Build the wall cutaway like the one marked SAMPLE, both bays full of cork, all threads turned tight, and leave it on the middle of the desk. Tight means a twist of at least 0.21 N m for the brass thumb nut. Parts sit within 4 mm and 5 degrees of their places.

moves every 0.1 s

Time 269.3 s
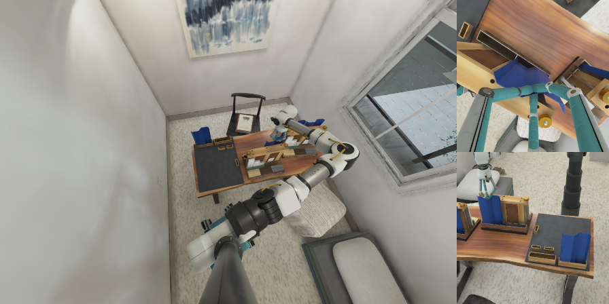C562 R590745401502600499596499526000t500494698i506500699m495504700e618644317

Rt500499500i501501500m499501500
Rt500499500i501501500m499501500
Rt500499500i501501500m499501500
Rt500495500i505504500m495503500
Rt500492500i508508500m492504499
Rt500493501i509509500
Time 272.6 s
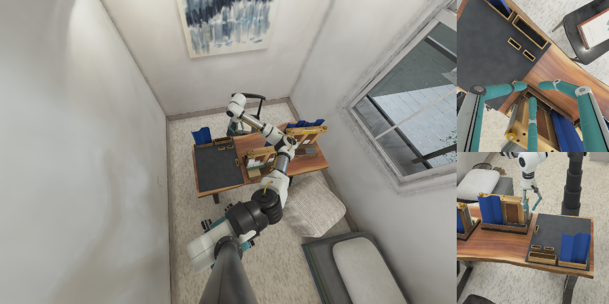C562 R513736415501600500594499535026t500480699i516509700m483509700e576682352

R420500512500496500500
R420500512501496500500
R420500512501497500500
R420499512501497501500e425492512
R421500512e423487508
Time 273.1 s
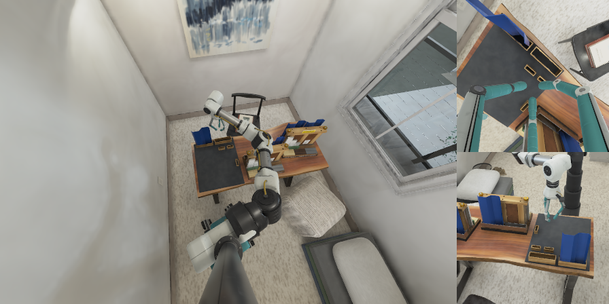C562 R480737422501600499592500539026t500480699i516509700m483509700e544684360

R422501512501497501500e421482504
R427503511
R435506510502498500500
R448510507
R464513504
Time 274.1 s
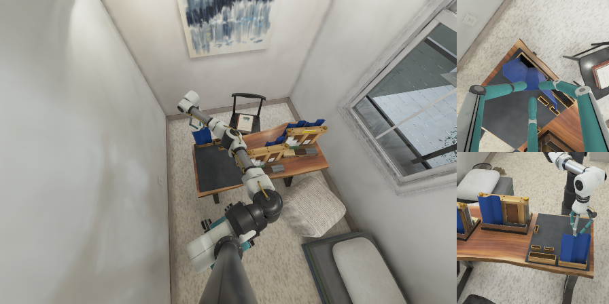C562 R446743429500600500591500542026t500480699i516509700m483509700e505674357

R501499497
hold
hold
R500504497
R501511496t500502500i497498500m503499500
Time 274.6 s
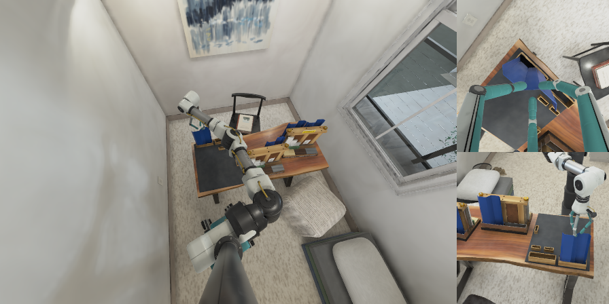C562 R446743429500600500591500542026t500480699i516509700m483509700e506675357

R501517496t500505500i495497500m505498500
R501518496i495497500
R500512497t500505500i495497500m505497500
Rt500505500i495497500m504497500
Rt500505500i495497500m505497500
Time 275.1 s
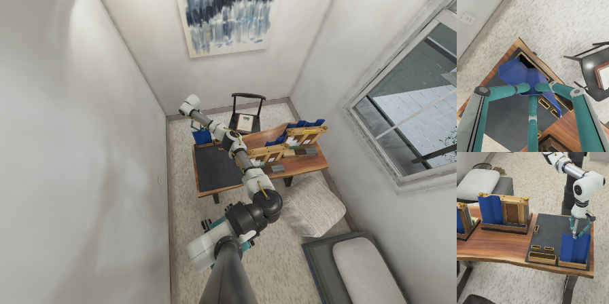C562 R446749428500600500591500542010t500488699i509505700m490506700e505678356

Rt500505500i495497500m505497500
Rt500505500i494497499m505498500
Rt500505500m501500499
Rt500505500i496499499m500500499
Rt500506497i490495495m511494495
Rt500517492i476486488m525485489
R501498498t500522489i470483483m531482484
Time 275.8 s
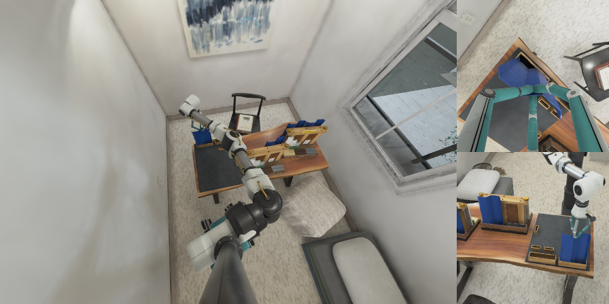C562 R446750428500600500591500542000t500495699i504502700m494503699e505678356

R500496498i469483483m530483484
R500494498m531482484
R500489498t500522490i469482482m531482483
R501484497t500525488i465480479m535480480
R501478497t500528486i462478476m538478477
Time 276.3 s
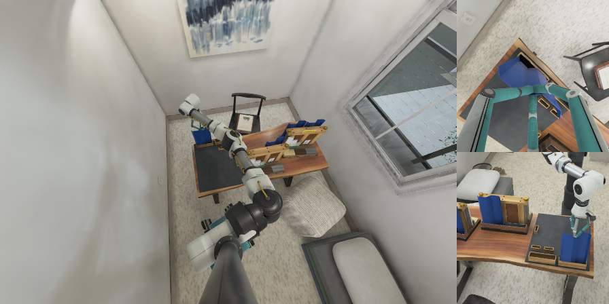C562 R447747428500600500591500542000t500496698i504502699m494503699e506677356

R501474496t500529485i460478474m540477475
R503469496
R506468495e510488506
R515469493
R525473490500501500500
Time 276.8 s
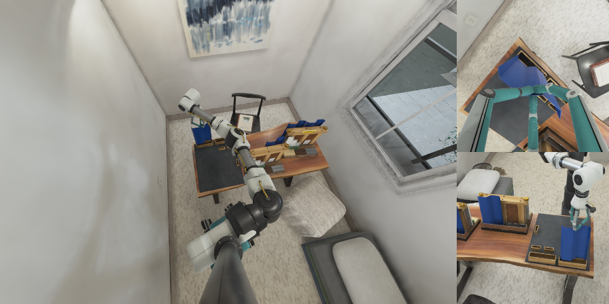C562 R450737427500600501591499542000t500497698i504502699m494504699e511675358

R538478485
R550482481499502500500
R562484479500503500500e574510506
R571487476500504500500e586499504
R577490474499505500500e592491499
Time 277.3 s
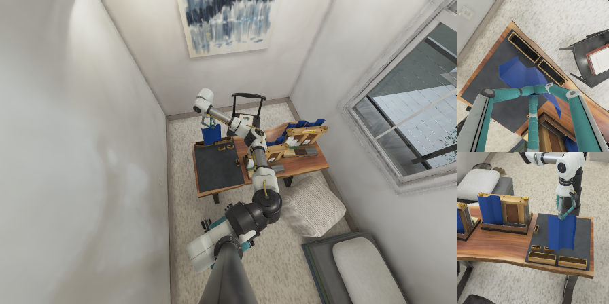C562 R472731420500600502592499538000t500497698i504502699m494504699e538679361

R580493471499505500500e590491492
R581494471498506500500e585494484
R580494471499506500500e581494478
R580494472499506500500e578491473
R580494472499506500500e575486469
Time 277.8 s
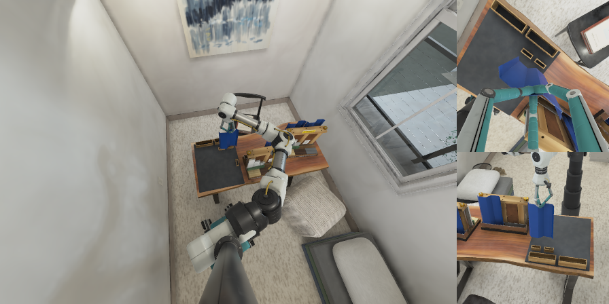C562 R505730408499600501595500531000t500497697i504502699m494504699e574676354

R580495472499506499500e573481464
R580495473499505499500m539476475e570474460
R577497473499505499500e565470457
R572499475499504500500
R564501477500504500500
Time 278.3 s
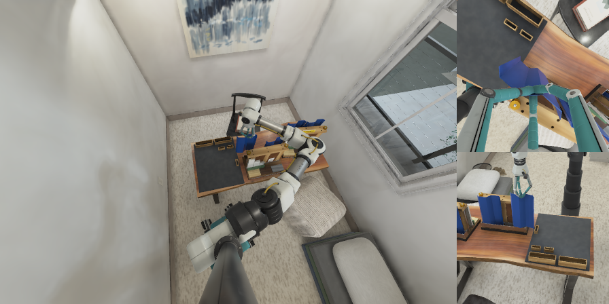C562 R537730398500600500597500523000t500497697i504502699m494504699e602666337

R555504481500503500500
R543506484
R531507488
R519507492
R510506495
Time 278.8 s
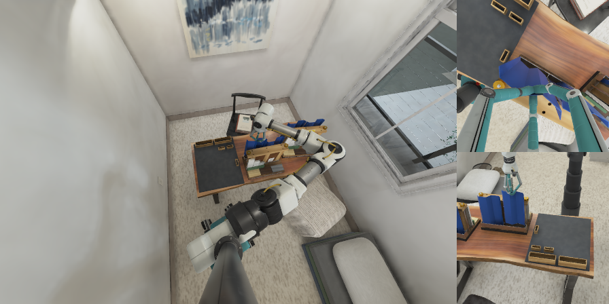C562 R552734393500600500598500521000t500497697i504502699m494504699e614655325

R504503497
R501501498500501500500
hold
hold
hold
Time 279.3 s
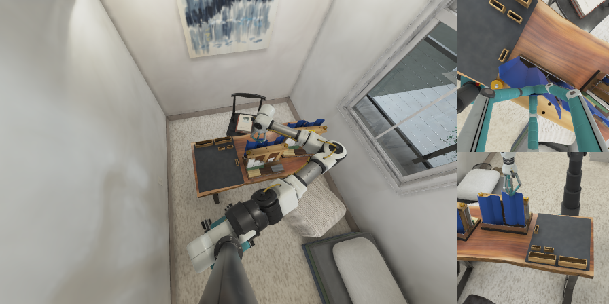C562 R553735393500600500598500521000t500497697i504502699m494504699e614654324

R500497498500498500500
R501497498500497500500
R502498498500495500500
R503498498500494500500
R502498498500493500500
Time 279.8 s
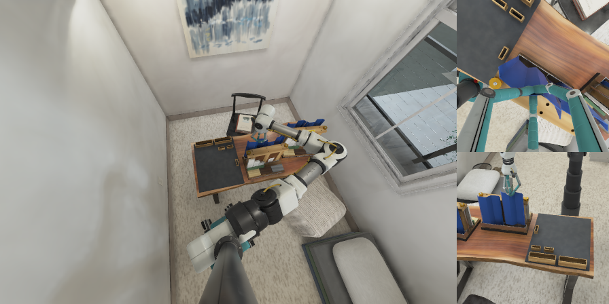C562 R554736393500600500597500526000t500497697i504502699m494504699e615654324

R502498499500494500500
hold
hold
hold
hold
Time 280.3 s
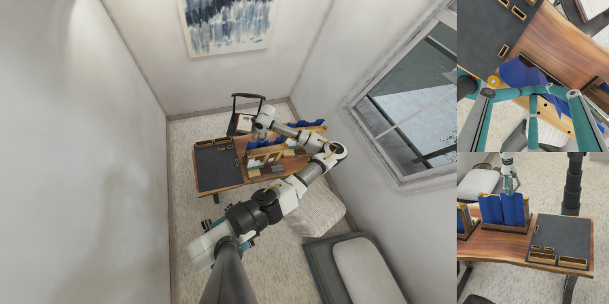C562 R554736393500600500595500530000t500497697i504502699m494504699e615654324

R499497498
R498499497
R498501497
R498503497
R498503498
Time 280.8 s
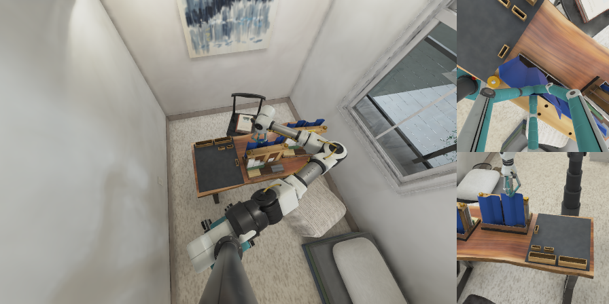C562 R554737393500600500595500530000t500497697i504502699m494504699e615654324

R499502498
hold
hold
hold
hold
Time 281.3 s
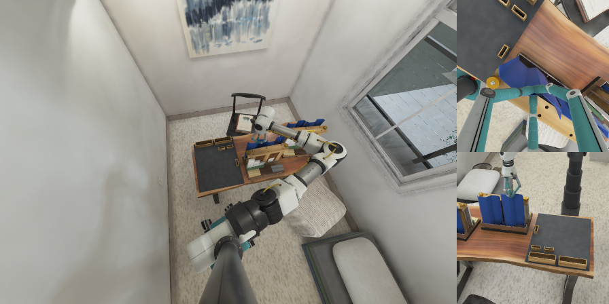C562 R554738393500600500595500530000t500497697i504502699m494504699e615654324

R497500499500498499500
R496503499500496499500
R495506499500494498500
R496507499500493499500
R497508498500493499500
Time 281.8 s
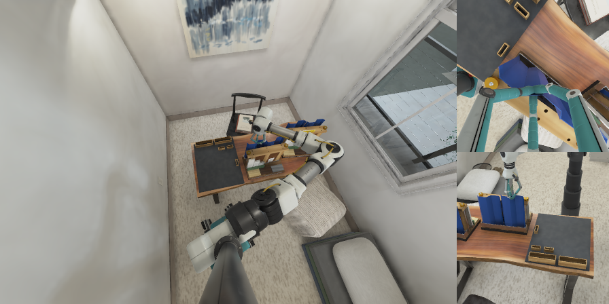C562 R553741393501600499593499537000t500497697i504502699m494504699e614656325

R498509498500493500500
R499508498500494500500
R499509499500495500500t500521490i469482482m530482483
Rt500507497i489494495m511493495
R499502498t500499500i501500500m499500500
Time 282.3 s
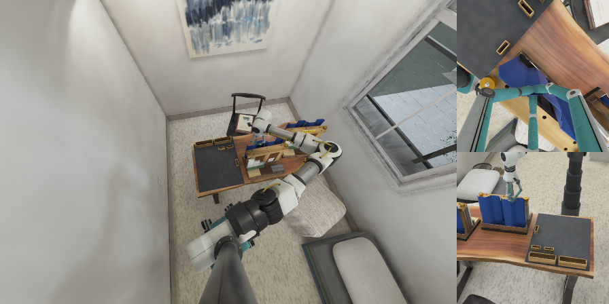C562 R552746393501600499590499543000t500496698i504502700m493504700e613658326

Rt500499500i501501500m499501500
Rt500499500i501501500m499501500
Rt500499500i501501500m499501500
Rt500494500i505503500m496502500
Rt500488501i508505500m493504500
Rt500489501m495503499
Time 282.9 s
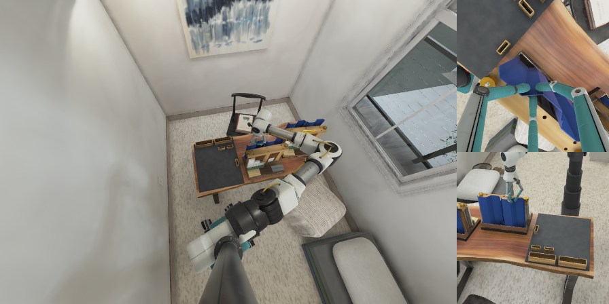C562 R553746393501600499590499543018t500485699i513507700m486508700e613658327

Rt500496501m497501500
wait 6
R500499499
hold
hold
R499494498
R499488498
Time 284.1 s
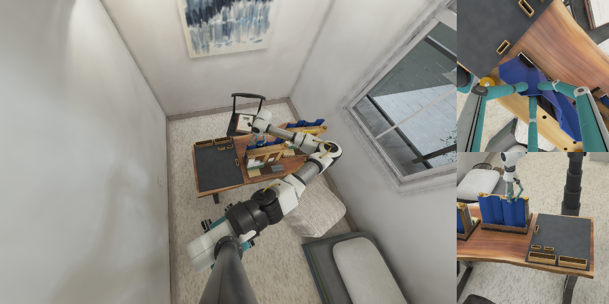C562 R553745393501600499590499543021t500483699i515508700m485509700e613658327

R495480495
R491474491t500497500i502501499m498501499
R482471485t500492500i507504499m494504499
R476471479t500487500i512507500m489506500
R470473474t500489500m490506500
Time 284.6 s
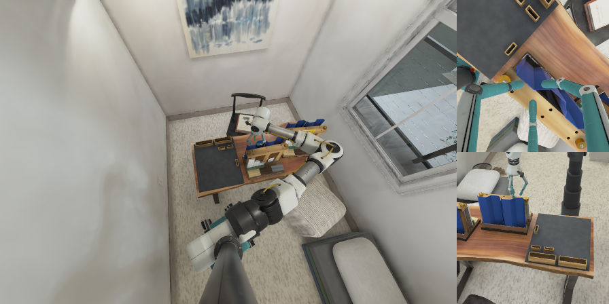C562 R547735389501600500590499543042t500472699i524514700m476514699e613656326

R467473472t500494500
R465473470m498501500
R466474470
R470477474
R477482480
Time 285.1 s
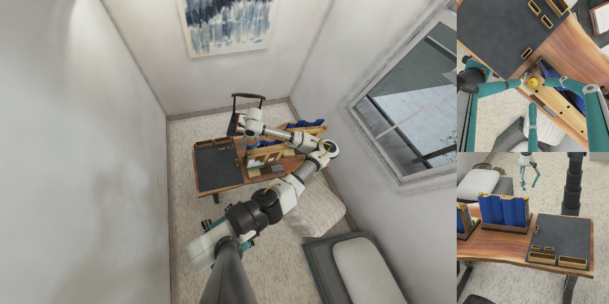C562 R534725378502600500590499543050t500469699i527515700m473516699e611658330

R486489487
R493494493
hold
hold
hold
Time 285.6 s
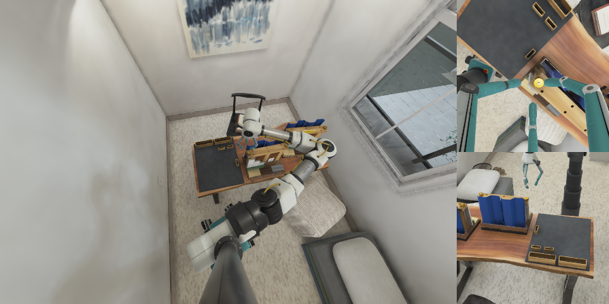C562 R531723376501600499590499543050t500469699i527515700m473516699e609660331

hold
hold
hold
hold
hold
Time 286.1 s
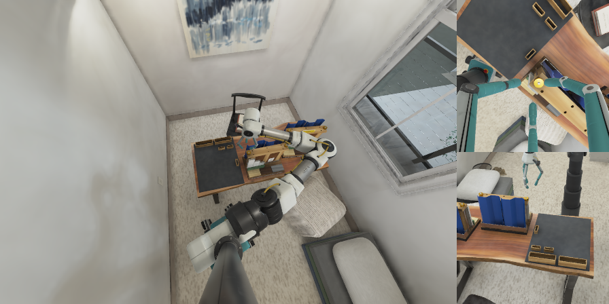C562 R531723376501600499590499543050t500469699i527515700m473516699e609660331

done
